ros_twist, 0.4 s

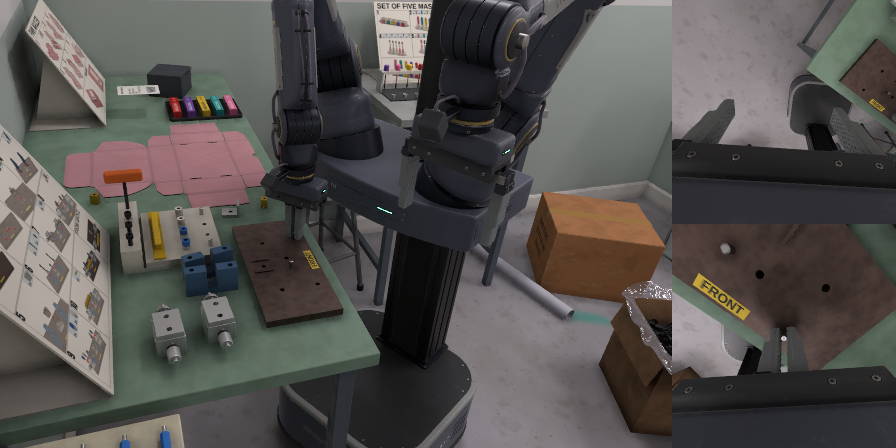R 313 -55 35, 0 0 -100, 28 -96 0, 6. L 433 318 287, 0 0 -100, 0 -100 0, 110. Base. Camera 993 593 633, -67 -53 -52, -66 75 7

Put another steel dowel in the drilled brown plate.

right_twist: {linear: {x: -0.001, y: -0.002, z: 0.000}, angular: {x: 0.00, y: 0.00, z: 0.00}}
right_gripper: {position: 0.016}
left_twist: {linear: {x: 0.000, y: 0.000, z: 0.000}, angular: {x: 0.00, y: 0.00, z: 0.00}}
left_gripper: {position: 0.110}
cmd_vel: {linear: {x: 0.000, y: 0.000}, angular: {z: 0.000}}
